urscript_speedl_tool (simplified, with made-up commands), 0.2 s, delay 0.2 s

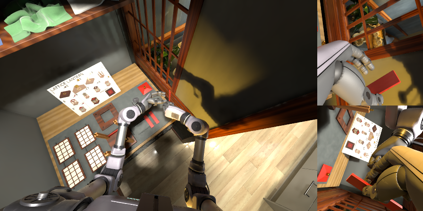R 63 613 246, -8 48 87, -100 -2 -8, 0, tips 15 40 124, 21 55 126, 5 54 125, -12 42 56, -28 40 51. L 31 582 275, 100 4 9, 10 -49 -87, 50, tips 15 -14 124, 23 -79 126, 5 -80 126, -11 -41 64, -27 -38 59. Base. Camera 949, 0 93 36, 100 0 0

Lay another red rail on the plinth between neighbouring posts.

right: speedl(in_tool([0.000, 0.000, 0.000, 0.00, 0.00, 0.00]), a=5)
right: rq_move(255)
right: set_thumb([0.000, 0.000, 0.000])
right: set_index([0.000, 0.000, 0.000])
right: set_middle([0.000, 0.000, 0.000])
right: set_ring([0.000, 0.000, 0.000])
right: set_little([0.000, 0.000, 0.000])
left: speedl(in_tool([0.000, 0.000, 0.000, 0.00, 0.00, 0.00]), a=5)
left: rq_move(120)
left: set_thumb([0.000, 0.000, 0.000])
left: set_index([0.000, 0.000, 0.000])
left: set_middle([0.000, 0.000, 0.000])
left: set_ring([0.000, 0.000, 0.000])
left: set_little([0.002, 0.001, 0.006])
set_base([0.000, 0.000, 0.00])
